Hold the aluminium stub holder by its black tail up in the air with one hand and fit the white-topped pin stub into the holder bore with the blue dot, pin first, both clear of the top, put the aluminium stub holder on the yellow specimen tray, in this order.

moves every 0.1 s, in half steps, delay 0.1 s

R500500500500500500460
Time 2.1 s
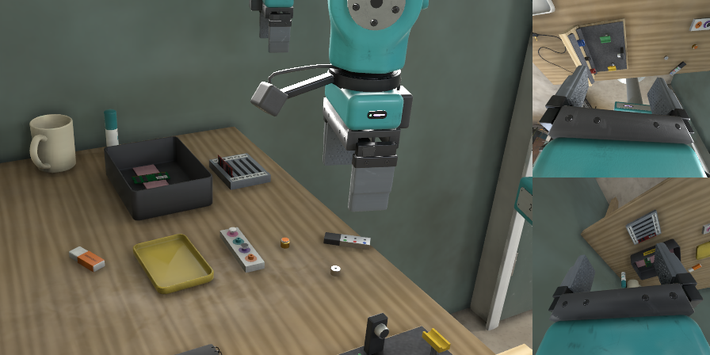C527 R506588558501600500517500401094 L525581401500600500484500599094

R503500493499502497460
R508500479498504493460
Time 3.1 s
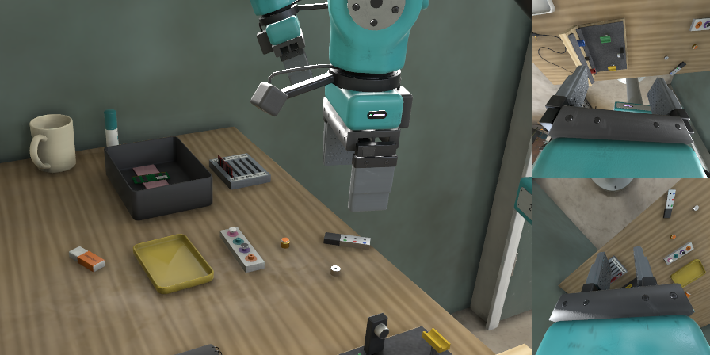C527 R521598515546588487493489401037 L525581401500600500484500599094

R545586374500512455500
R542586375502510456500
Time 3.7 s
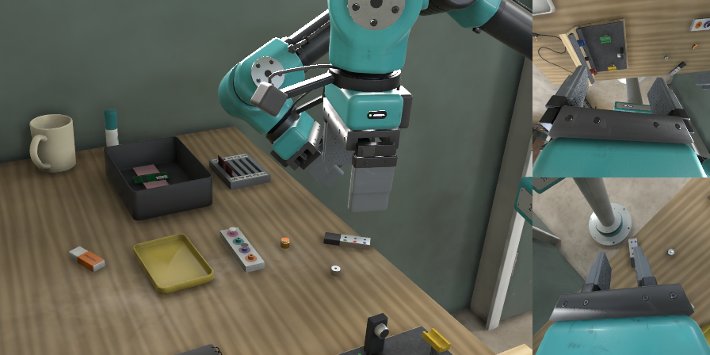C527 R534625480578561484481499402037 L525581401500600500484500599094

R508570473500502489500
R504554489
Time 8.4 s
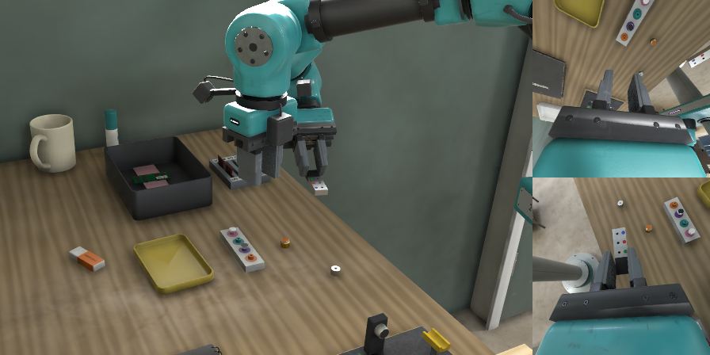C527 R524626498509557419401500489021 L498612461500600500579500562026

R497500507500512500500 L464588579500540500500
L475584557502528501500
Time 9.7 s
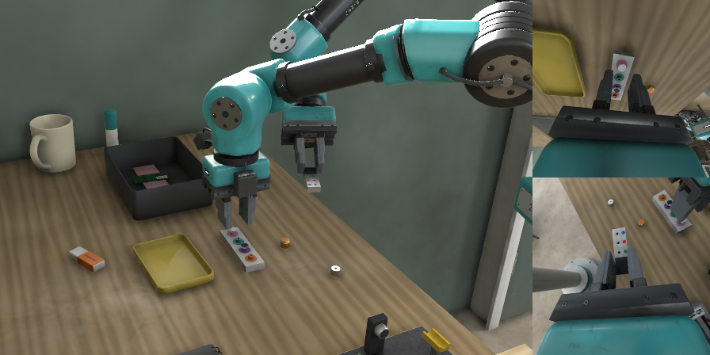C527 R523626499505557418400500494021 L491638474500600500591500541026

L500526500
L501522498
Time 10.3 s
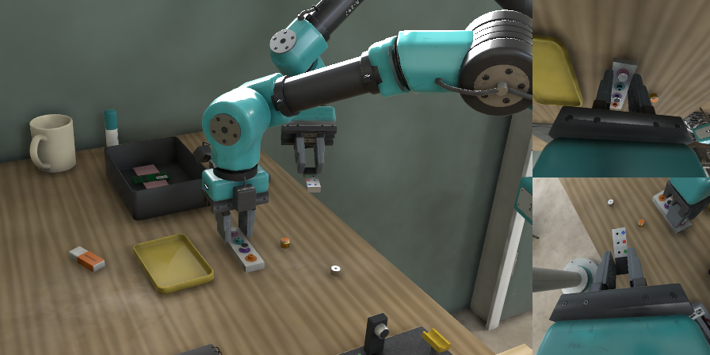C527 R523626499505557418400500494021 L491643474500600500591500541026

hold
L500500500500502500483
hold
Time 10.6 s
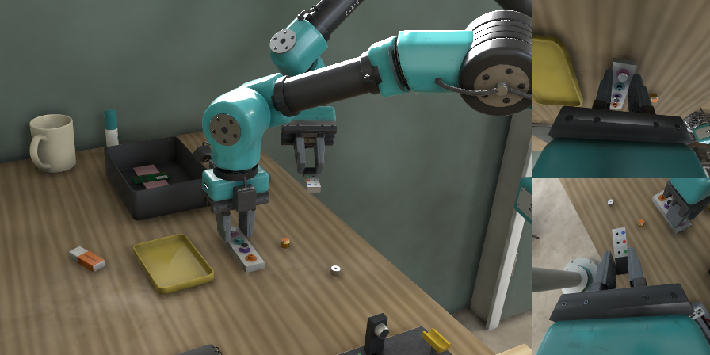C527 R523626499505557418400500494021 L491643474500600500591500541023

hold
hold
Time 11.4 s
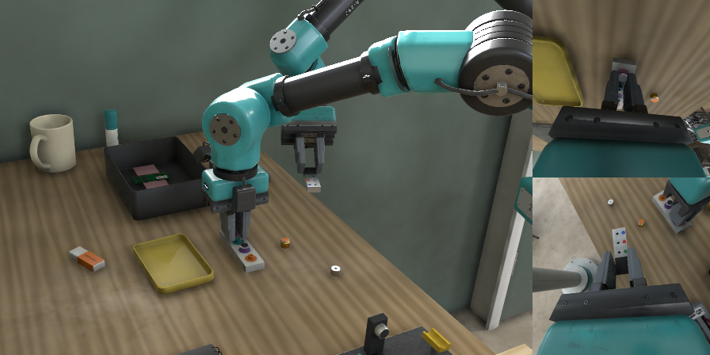C527 R523626499505557418400500494021 L491643474500600500591500540012

L500462500
L500438500
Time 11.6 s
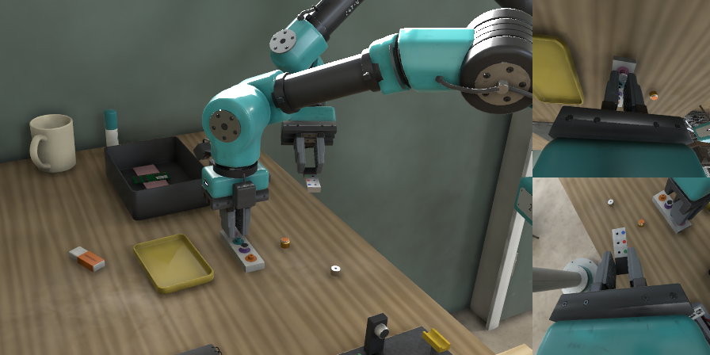C527 R523626499505557418400500494021 L491639474500600500591500540012

L504424501
L526418510500504500500
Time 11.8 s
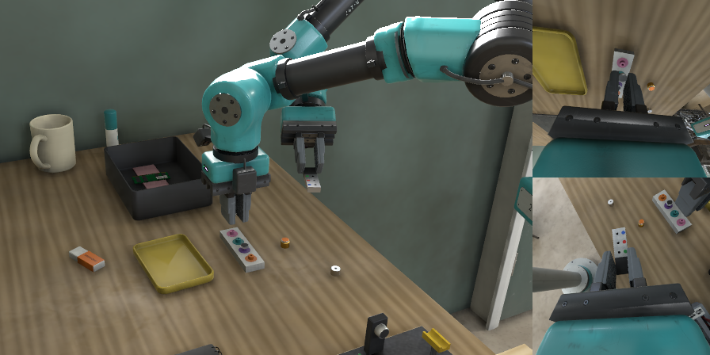C527 R523626499505557418400500494021 L492631474500600500591500541012

L551424519500508500500
L578448527500512500500
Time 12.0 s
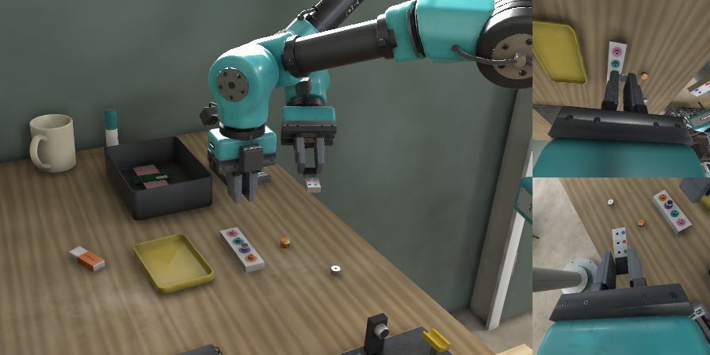C527 R523626499505557418400500494021 L497622476500600500593500538012

L597472532500516500500
L608486536500518500500
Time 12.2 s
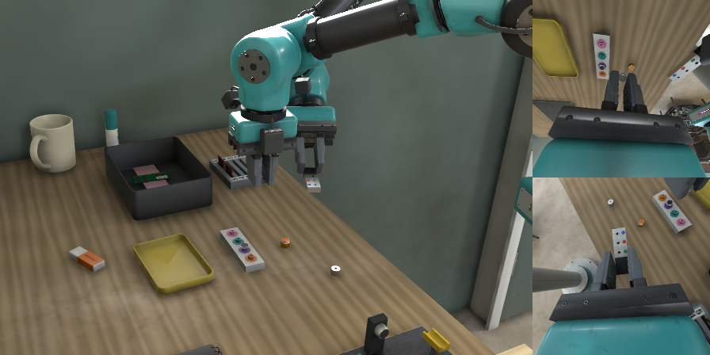C527 R523626499505557418400500494021 L507619480499600500595501532012

L603498534501516498500
L580506526501512498500
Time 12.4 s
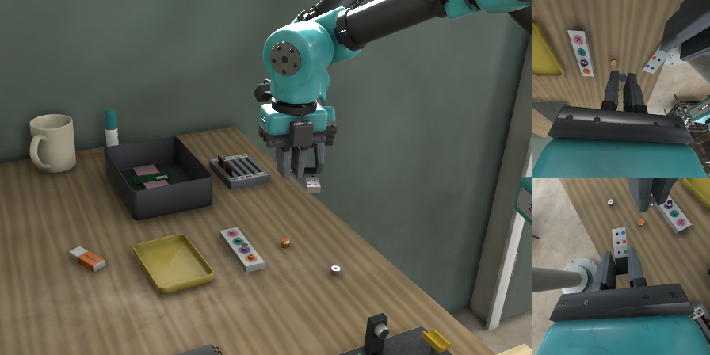C527 R523626499505557418400500494021 L519619483500600500596500526012

L548512516500508500500
L519514507
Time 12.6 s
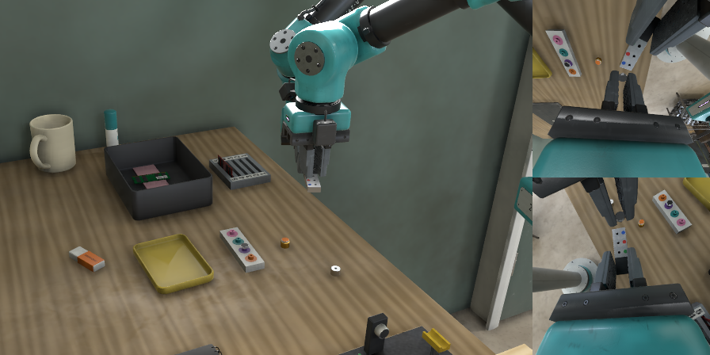C527 R523626499505557418400500494021 L524620485499600500597501523012

L506512502
hold
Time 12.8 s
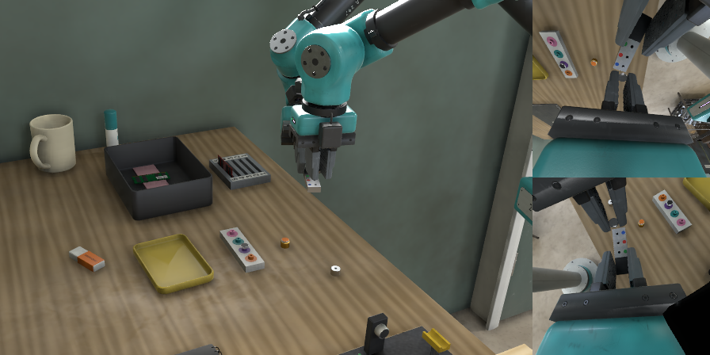C527 R523626499505557418400500494021 L525621485499600500597501523012

hold
hold
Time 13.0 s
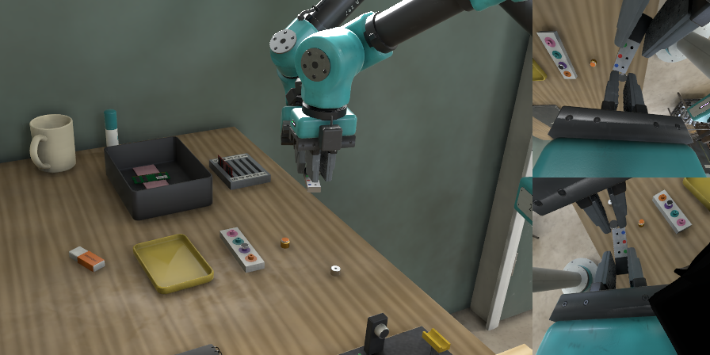C527 R523626499505557418400500494021 L525622485500600500597500523012

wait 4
L499502502
L499504502498502499500
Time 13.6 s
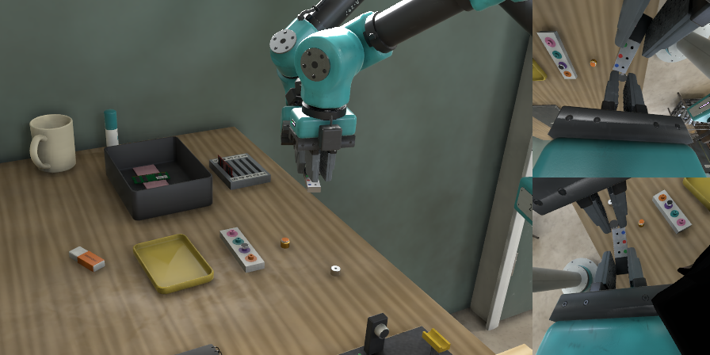C527 R523626499505557418400500494021 L525622486500600500597500523012

L499508502496502499500
L499510502
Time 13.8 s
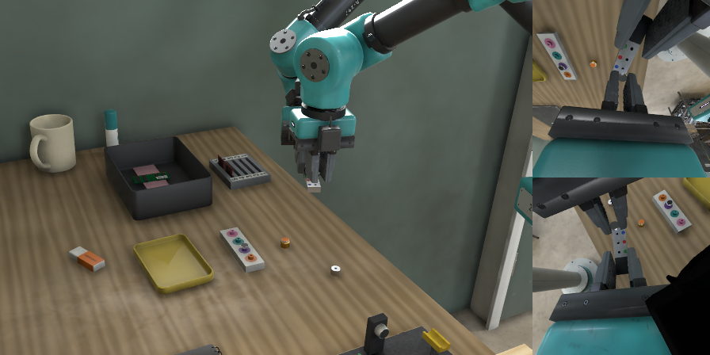C527 R523626499505557418400500494021 L525623486500600499598500522012

L500510500
L501510498
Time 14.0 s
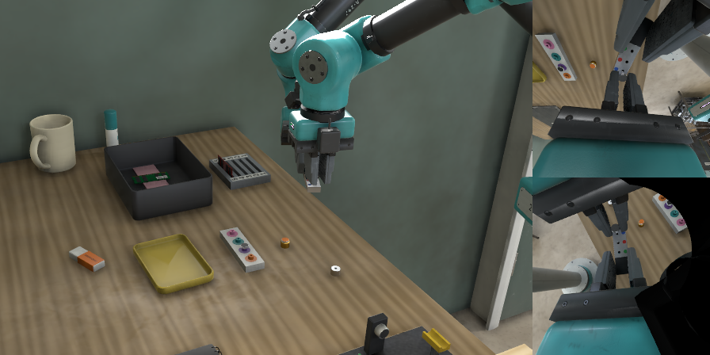C527 R523626499505557418400500494021 L525624486500600498598500522012

L500510500
L500510500
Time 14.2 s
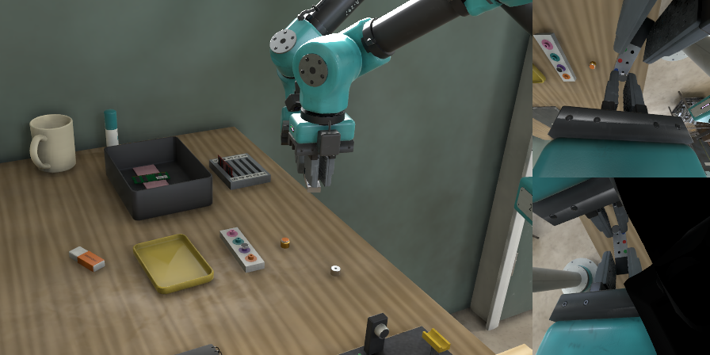C527 R523626499505557418400500494021 L525625486500600498598500522012

L500510500
L500510500
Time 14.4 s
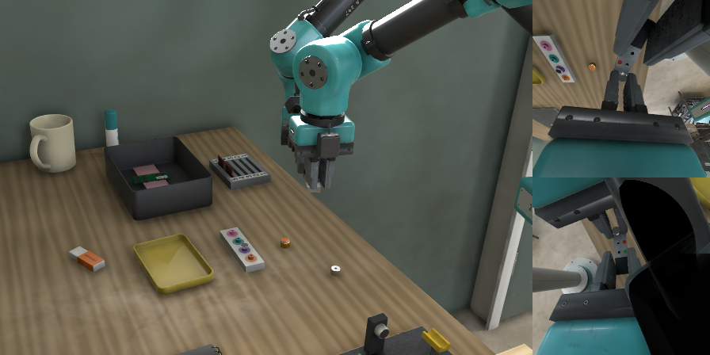C527 R523626499505558418400500494021 L525626486500600499598500522012

L500508500
hold
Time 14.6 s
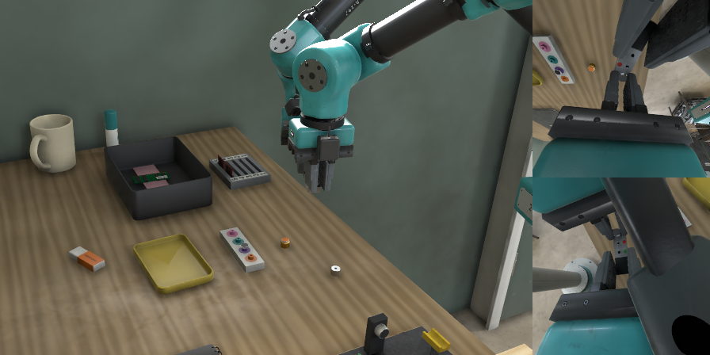C527 R523626499505557418400500494021 L525627486500600498598500522012

hold
L500500500500500500514
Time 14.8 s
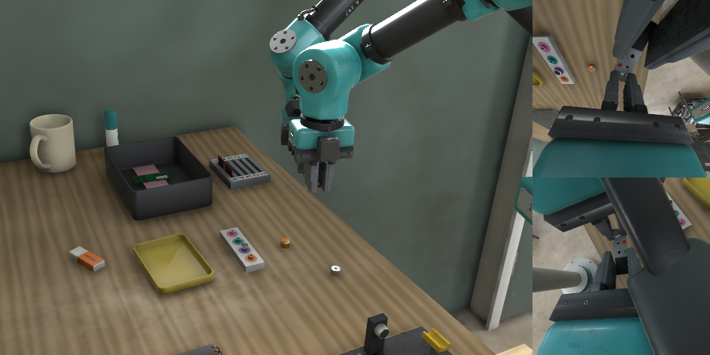C527 R523626499505558418400500494021 L525627486500600498598500522012

hold
hold
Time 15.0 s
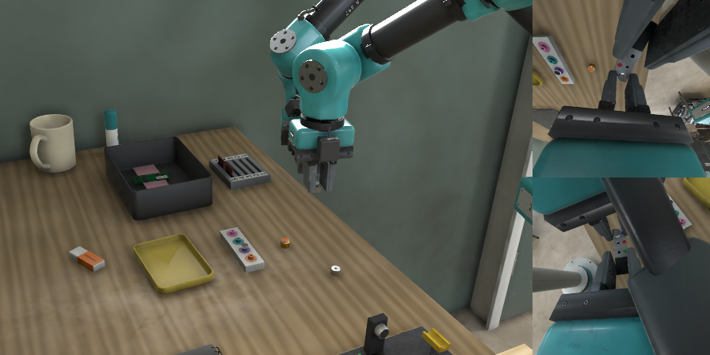C527 R523626499505557418400500494021 L525627486500600498598500522025

hold
hold
L501488498
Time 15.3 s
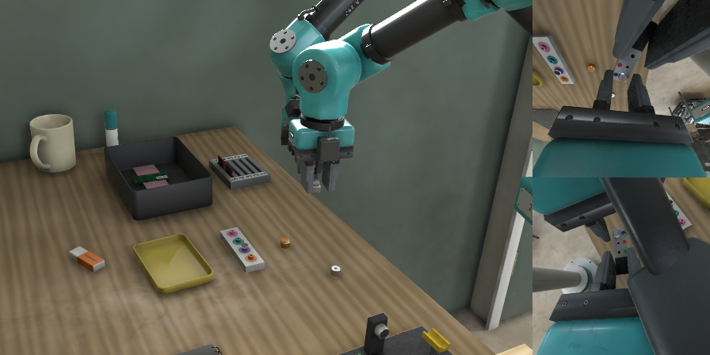C527 R523626499505557418400500494021 L525627486500600498598500522026

L501470496
L507456486
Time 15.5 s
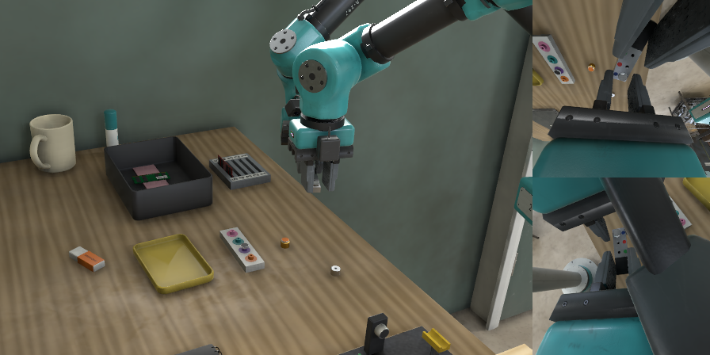C527 R523626499505557418400500494021 L525625485500600499598500522026

R498500499499502502500 L515452471
R482500491500506504500 L532456443
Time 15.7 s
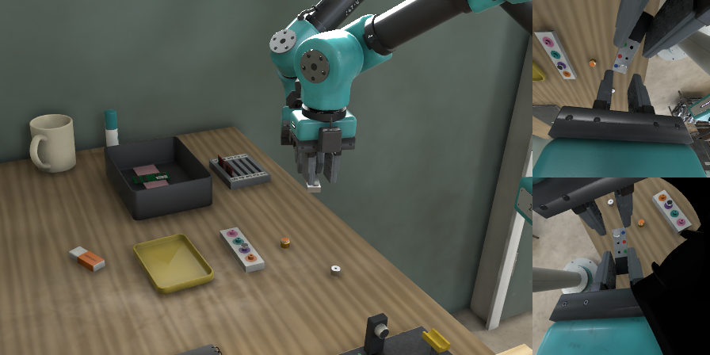C527 R523626499505557418400500494021 L526620483500600498598500522026

R458502480500514506500 L548466416
R419502459500530513500 L561466394
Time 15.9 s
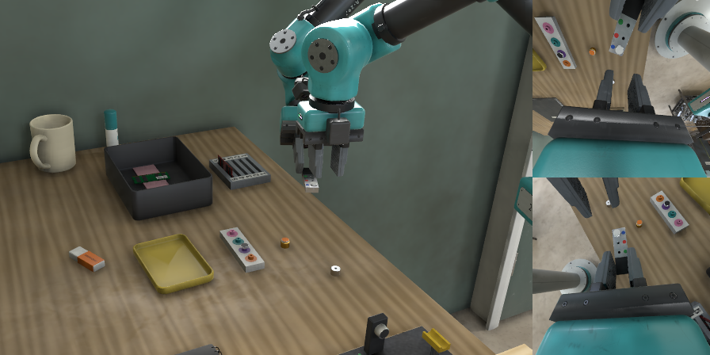C527 R520626498501558418400498497021 L530615476500600499598500522026

R377500439499546519500 L565466388
R347494428501560522500 L566464386
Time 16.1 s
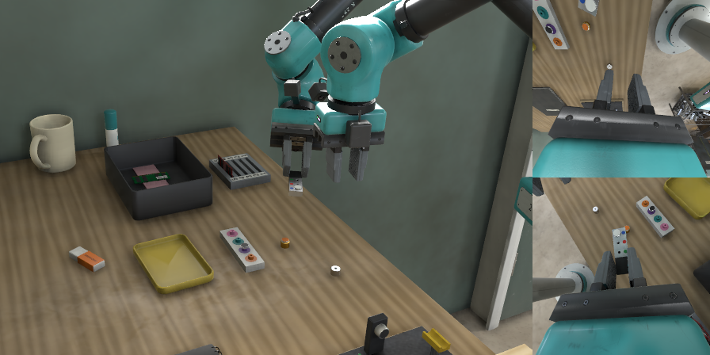C527 R510626493488557419401493510021 L537612465500600499598500522026

R331488427498570523500 L565466388
R340480432494574521500 L558468402
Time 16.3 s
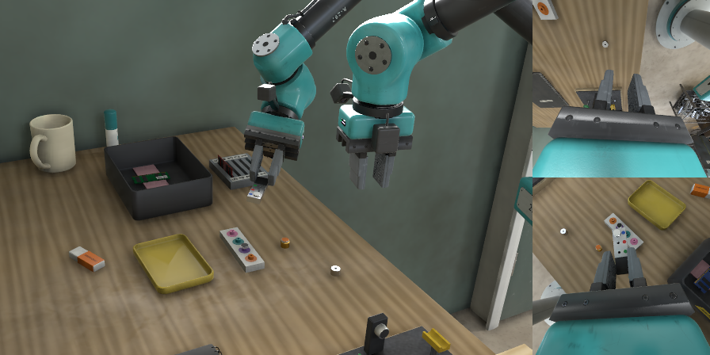C527 R493626485465555425407485533021 L545608452500600499598500522026

R358478441492574521500 L546476421
R377476452492576516500 L530484447
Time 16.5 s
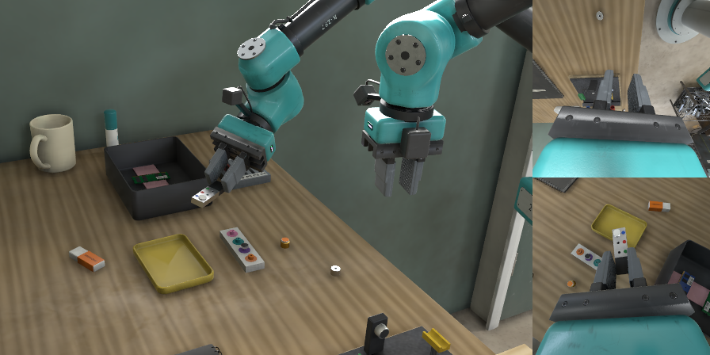C527 R476624478442550436420480557021 L551605442500600499598500522026

R396478459489576511500 L516492470
R420478464486574508500 L506496489
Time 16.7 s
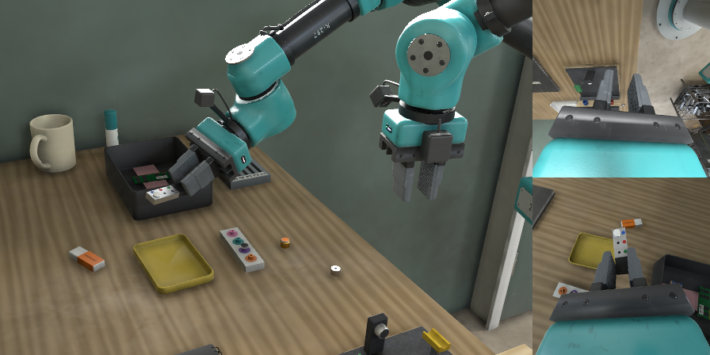C527 R464622473424545453440479577021 L553604437500600499598500522026

R440482465485574505500
R465490468485574501500
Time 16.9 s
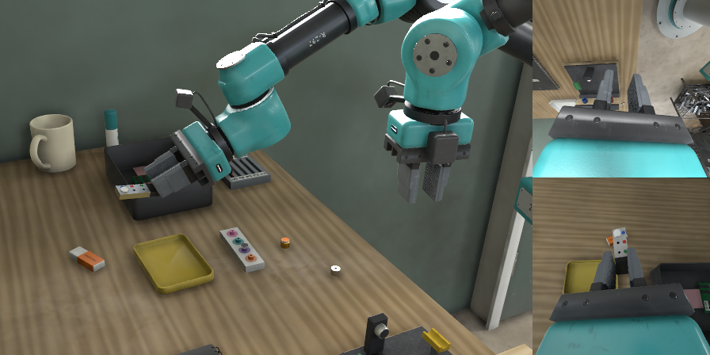C527 R456620469413542473463482591021 L554603436500600499598500522026

R490500469484572498500 L500500500
R517508466483570494500
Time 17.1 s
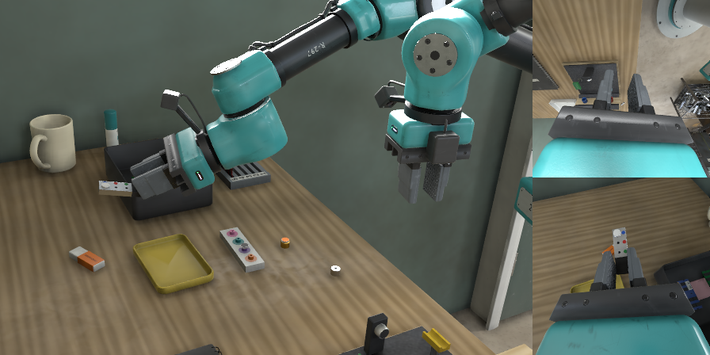C527 R453619466409541495489488599021 L554603436500600498598500522026

R537516465485566490500
R553524462485562488500
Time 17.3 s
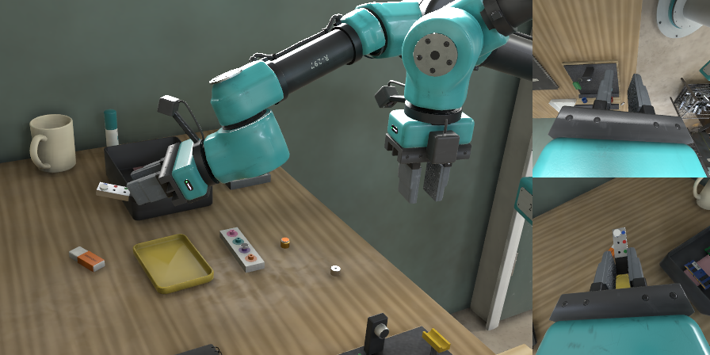C527 R455621462412544515514494599021 L554603436500600498598500522026

R561532461486556486500
R557544468490542488500
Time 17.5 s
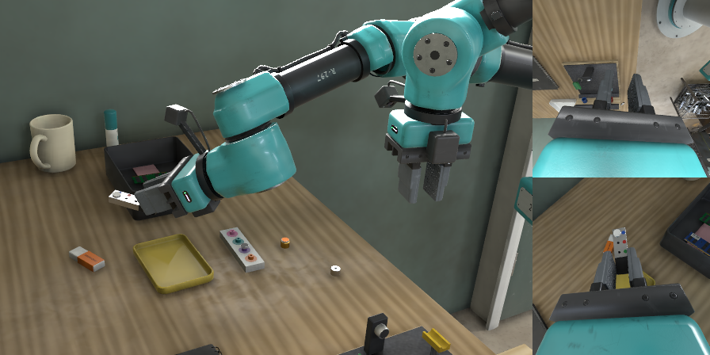C527 R461624458419550532536498593021 L554603436500600498598500522026

R546556474493528491500
R529560485496516494500
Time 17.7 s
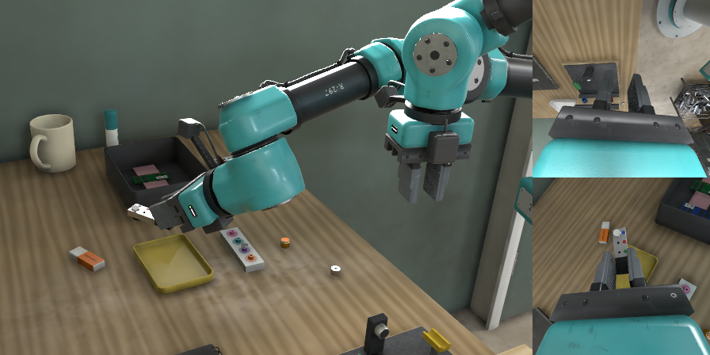C527 R467629455427554541548499588021 L554603436500600498598500522026

R514554492499508497500
R503540497
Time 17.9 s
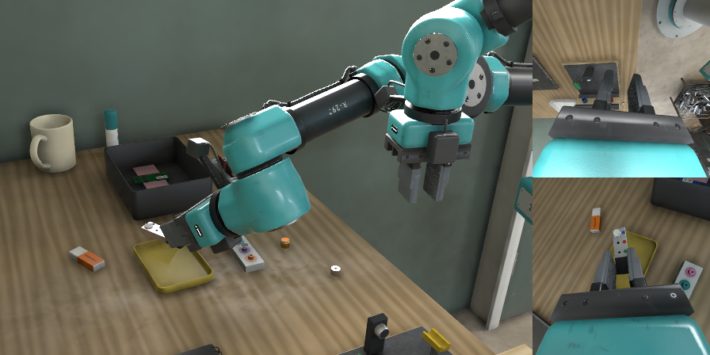C527 R470635454429556543552500585021 L554603436500600498598500522026

R501522498
R500510500
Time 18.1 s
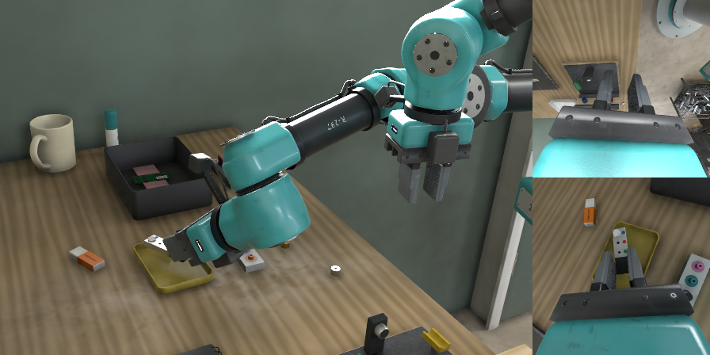C527 R470639454430556544553499585021 L554603436500600498598500522026

hold
hold
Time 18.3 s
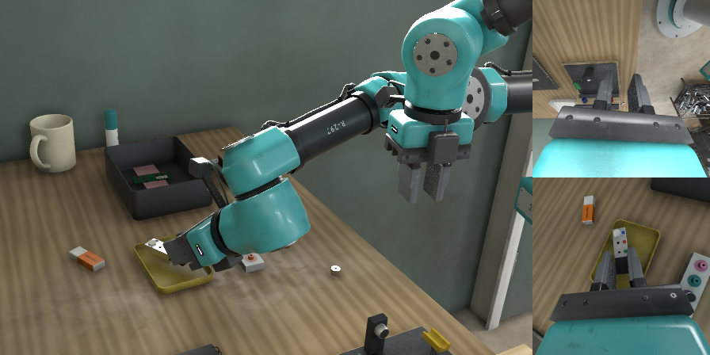C527 R470640454430556544553499585021 L554603436500600498598500522026

R500498500
hold
R497502501498498499500
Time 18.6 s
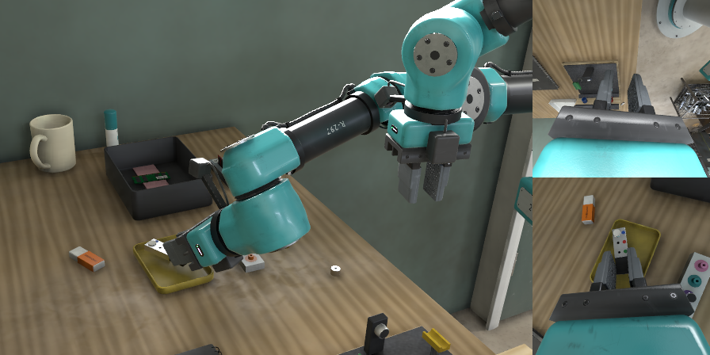C527 R470640454430556544553499585021 L554603436500600498598500522026

R497508501
R497510503499498497500
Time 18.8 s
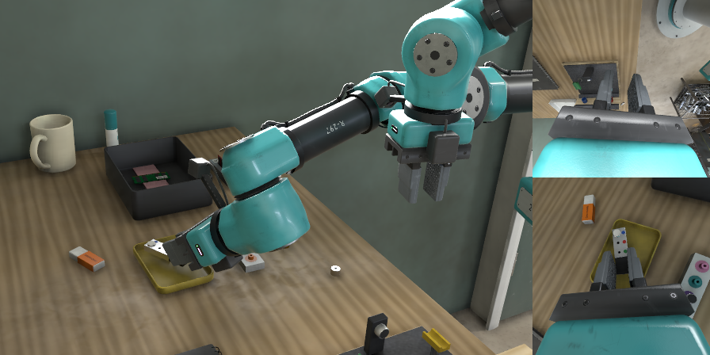C527 R470640454430557543552500585021 L554603436500600498598500522026

R497512501
R497510501
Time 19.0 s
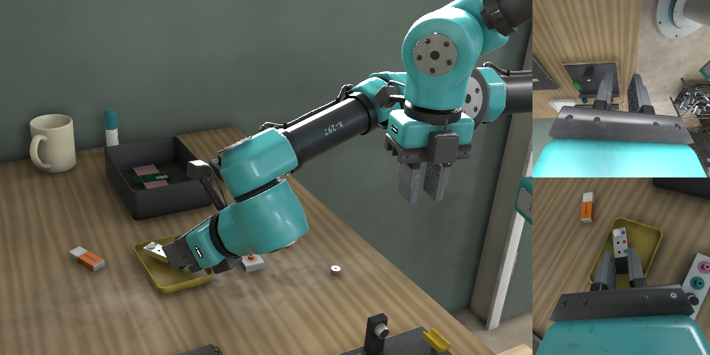C527 R469641454430558542552500586021 L554603436500600498598500522026

R498510499
R497508501
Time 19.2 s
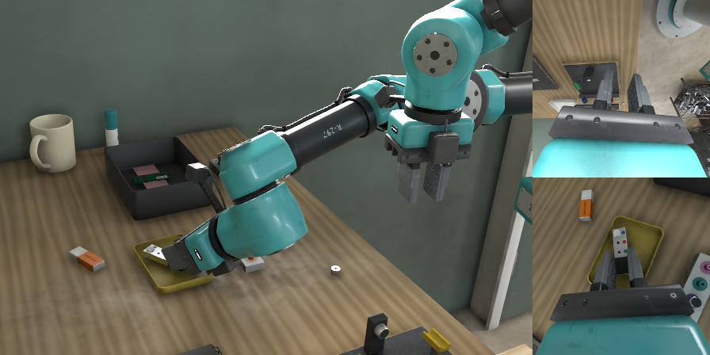C527 R469643454430558542552500586021 L554603436500600498598500522026

R499510502
hold
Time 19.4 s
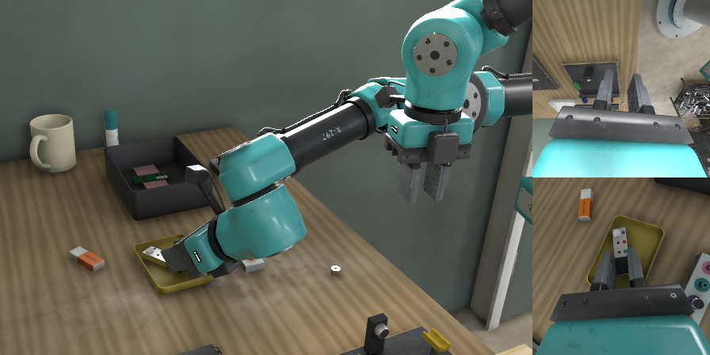C527 R469644454430558542552500586021 L554603436500600498598500522026

hold
R500500500
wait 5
R500500500500500500510
